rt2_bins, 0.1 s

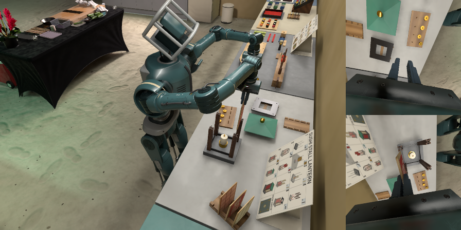R 434 0 382, 0 0 -100, -100 1 0, 4. L 397 387 326, -1 0 -100, -100 1 1, 21. Base. Camera 502 -935 1086, -33 67 -66, 91 41 -4

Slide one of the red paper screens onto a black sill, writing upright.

0 128 128 122 128 128 128 255 128 128 128 128 128 128 207 128 128 128
